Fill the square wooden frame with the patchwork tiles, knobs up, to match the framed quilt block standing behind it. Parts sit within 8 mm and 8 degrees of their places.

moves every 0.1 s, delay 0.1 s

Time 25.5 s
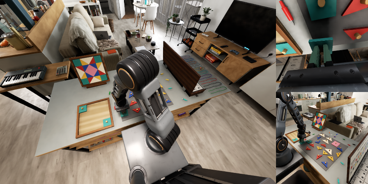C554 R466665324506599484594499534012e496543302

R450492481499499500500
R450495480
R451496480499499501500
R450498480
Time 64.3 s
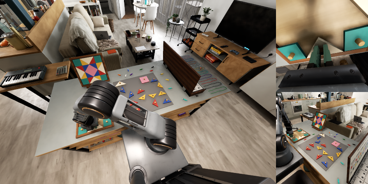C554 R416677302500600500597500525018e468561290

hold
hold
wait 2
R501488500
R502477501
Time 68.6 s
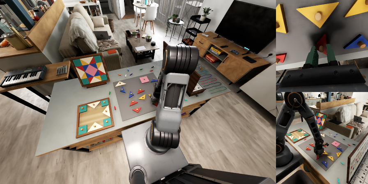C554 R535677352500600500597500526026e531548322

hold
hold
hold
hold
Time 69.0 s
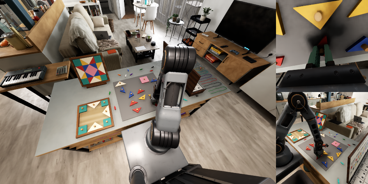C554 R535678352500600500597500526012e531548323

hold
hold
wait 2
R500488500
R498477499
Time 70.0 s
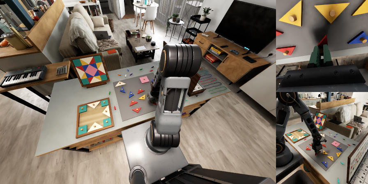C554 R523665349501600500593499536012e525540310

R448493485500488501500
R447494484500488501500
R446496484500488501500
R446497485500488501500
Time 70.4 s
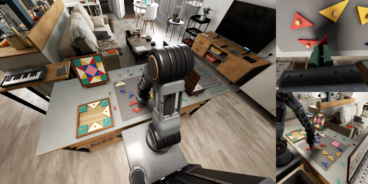C554 R501663342501600501585499552012e515539304

R446498485499488501500
R447499484499488501500
R447500485500488501500
R447501485500488501500
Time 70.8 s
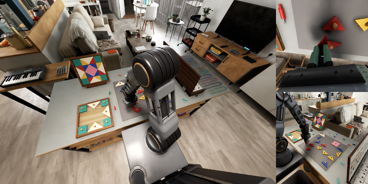C554 R478662336500600501574499567012e506540301

R446503485499488500500
R446504485499488500500
R446505484500488501500
R447506484500488501500
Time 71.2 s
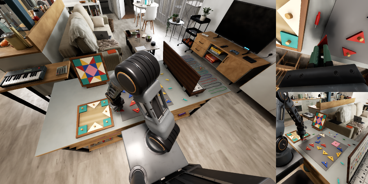C554 R457663330501600500563499578012e497543301

R447507485500488501500
R448508486499488501500
R455511487499489501500
R466515490500490500500
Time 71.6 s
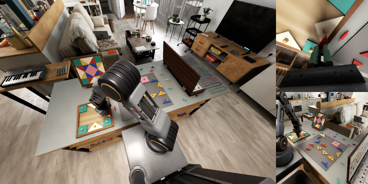C554 R433667322500600500546500589012e481551299

R481518495
R493519499
R500513501500500501500
hold
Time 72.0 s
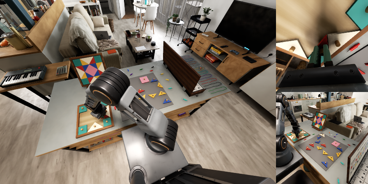C554 R428673321500600500542500591012e475556300

hold
hold
R500501499
R499502499
R499505499
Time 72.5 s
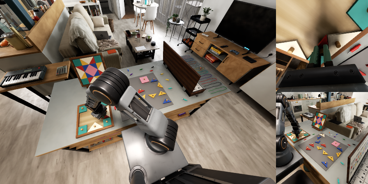C554 R428674321500600500542500591012e475556300

R500507500
R502507500
R504505500
R506503499
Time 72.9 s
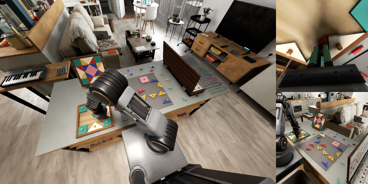C554 R429677321500600500542500591012e474558300

R507502499
R505501500
hold
hold
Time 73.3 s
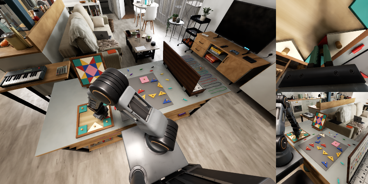C554 R431678321500600500542500591012e474557301

R501501500500500500510
hold
hold
hold
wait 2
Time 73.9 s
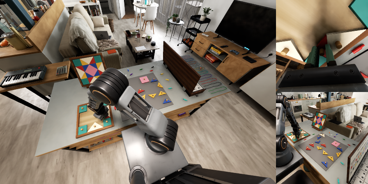C554 R431678321500600500542500591022e474558301

R500488500
R502476501500501500500
R514473506500503500500
R526476513500504500504
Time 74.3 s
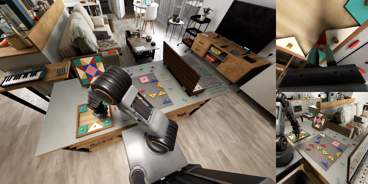C554 R432671321499600501543500590022e477554300

R538484519500506500500
R546491522500507499500
R549494524500507499500
R550495524500507500500
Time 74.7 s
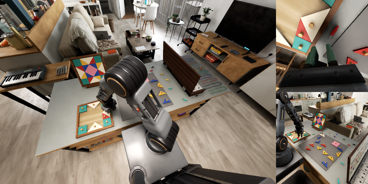C554 R452664331500600500552500585026e492545302

R550496524500507500500
R550496525500506499500
R550497525500507499500
R550498525500507499500
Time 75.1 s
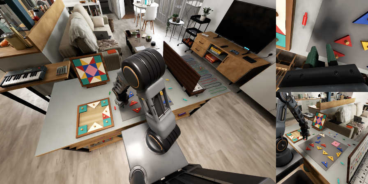C554 R471663340500600500560500580026e501542304

R550498525501507500500
R551499524501507500500
R551500525500507499500
R550501525500507499500
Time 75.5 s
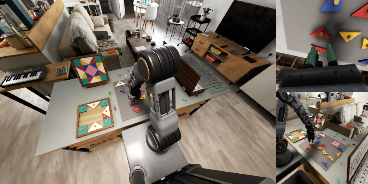C554 R493662350499600500568501573026e511541308

R550502525500507499500
R551503525500506499500
R551504525501506499500
R551504525501507499500
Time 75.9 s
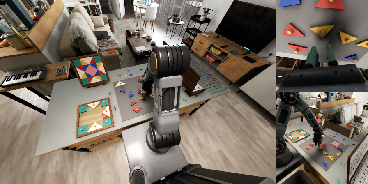C554 R518663362499600500576501565026e523543315

R551504525500507499500
R550505525500507499500
R551506525500507499500
R550508524500507499500
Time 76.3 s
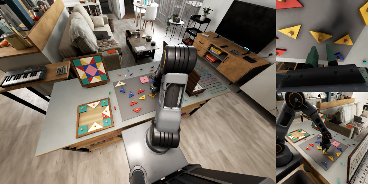C554 R537665372500600500582501557026e530546320

R542516521501506499500
R532523516501505500500
R518517509500503500500
hold
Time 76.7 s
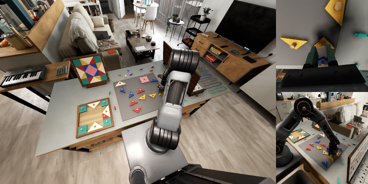C554 R553672379499600500586501550026e540554328

R500500501
hold
R500502500
R499510499
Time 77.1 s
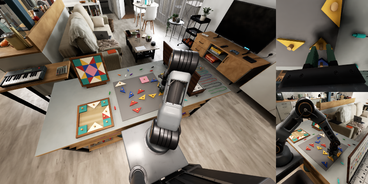C554 R554673380500600500587500550026e540556330

R498518499
R499514500
hold
hold
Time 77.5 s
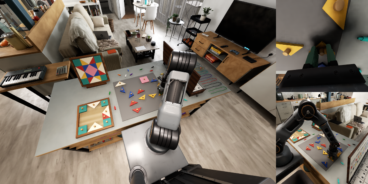C554 R553678379500600500587500550026e541559332

R500499500500500500474
hold
hold
hold
hold
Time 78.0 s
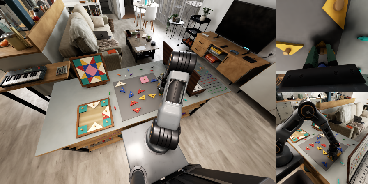C554 R553678379500600500587500550023e541558332

hold
hold
hold
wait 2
R500489500
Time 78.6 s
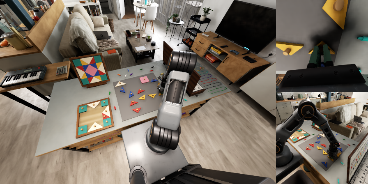C554 R553678379500600500587500550012e541558332

R498477499
R487473495500497500500
R474476492500494500500
R462483489500493500500
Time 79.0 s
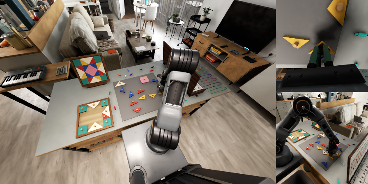C554 R548667378500600500584500554012e537551326

R455491487500492500500
R451495486500492500500
R450496485500492500500
R450496485500492501500
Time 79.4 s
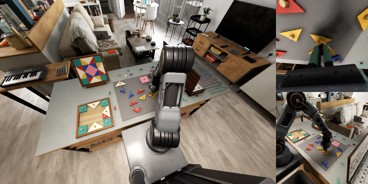C554 R530664372501600500578499562012e529547322

R451496485499491501500
R451496485499491501500
R450497485500492501500
R450498485500492500500
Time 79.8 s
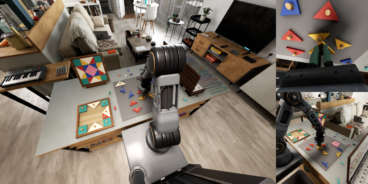C554 R508663366500600500569500572012e519544317

R451499485500492500500
R451499485500492501500
R451500486499492501500
R450501486499491501500
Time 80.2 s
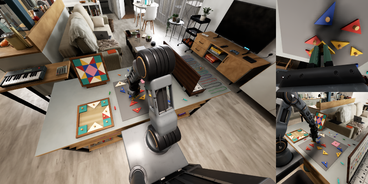C554 R487662359500600501560499580012e510544313

R450502485500491501500
R451502485500492500500
R451503485500492500500
R450504486500492501500
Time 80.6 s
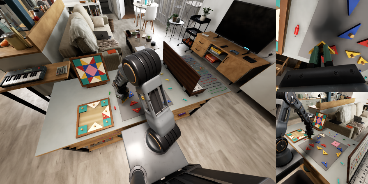C554 R463663352501600500548499588012e497547311

R450504486500492501500
R451504485499492501500
R450505485499492501500
R451506485500491500500
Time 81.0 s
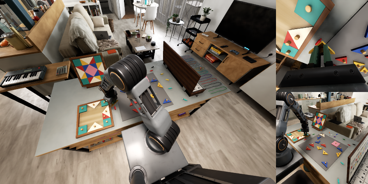C554 R441665345500600500536500593012e486552309

R452506486500491500500
R460509488500493501500
R469512491500494501500
R483517496
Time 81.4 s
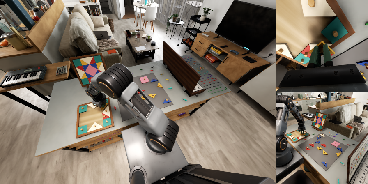C554 R425668340500600500526500596012e477558308

R495519499500499500500
R500512500
hold
hold
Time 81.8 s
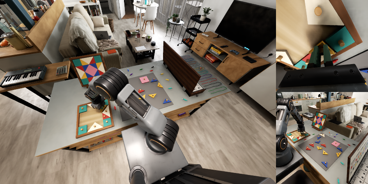C554 R422674339500600500524500597012e473564309

hold
R500505500
R500509500
R501508500
R503504502
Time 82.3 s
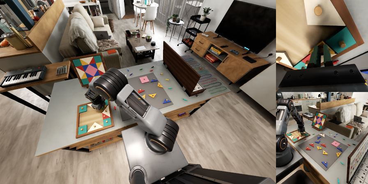C554 R422676339500600500524500597012e472565309

R506502503
R506502503
R504501502
hold
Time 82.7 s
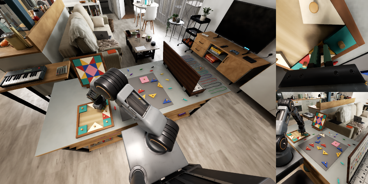C554 R424677340500600500524500597012e472565310

hold
hold
R501501501500500500510
hold
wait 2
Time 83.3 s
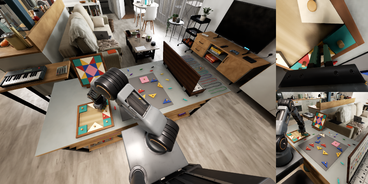C554 R424677341500600500524500597013e472565310

hold
hold
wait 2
R500488500
R502476501
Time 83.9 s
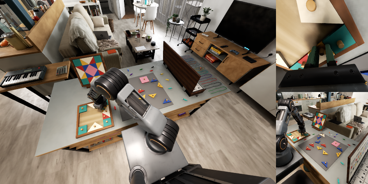C554 R424677340500600500524500597022e473564310

R512473506500502500500
R524477512500504500504
R536484518500506500500
R545491522500507500500
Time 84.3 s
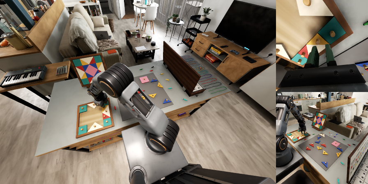C554 R431666344500600500528500596022e482556310

R548495524500506500500
R547495524500506500500
R547495523500507499500
R548496524500507499500
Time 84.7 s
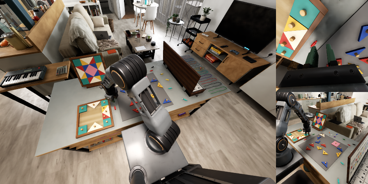C554 R452664354499600500538500593026e493550313

R548497524500506500500
R548497524500506500500
R547498524500506499500
R547499524500507499500
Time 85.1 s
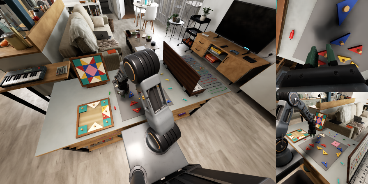C554 R473662365499600500547501588026e503548318

R547499524501507499500
R548500523501506499500
R548501524500506500500
R547502524500507500500
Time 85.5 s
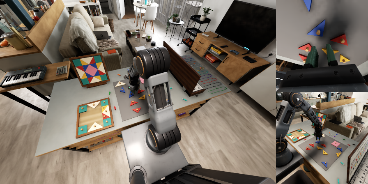C554 R491662374500600500554500584026e510548321

R548502524500507499500
R547502523500506499500
R547503524500506500500
R548504524500506500500
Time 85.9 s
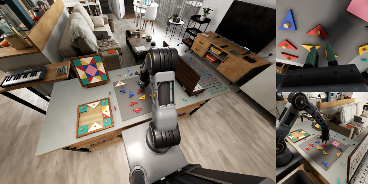C554 R512663384500600500563500578026e520551327

R547505524501507499500
R548505524501507499500
R547505524500506499500
R545507522500506500500
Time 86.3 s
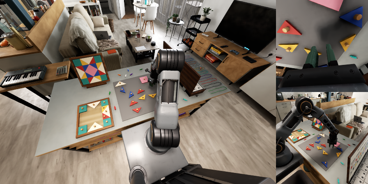C554 R533665395500600500570500571026e530557333

R539516519500506500500
R530523515501505499500
R516516508501503499500
R504505502
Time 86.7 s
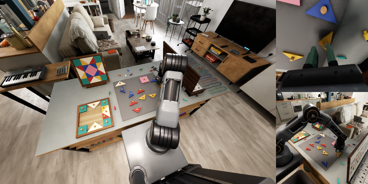C554 R550671403500600500576500565026e538567340

hold
hold
hold
hold
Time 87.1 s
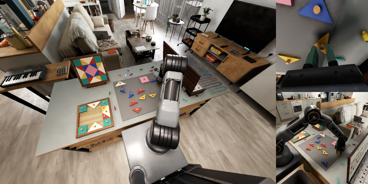C554 R552673404500600500577500564026e539568340

hold
R499500500
hold
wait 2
R500510500
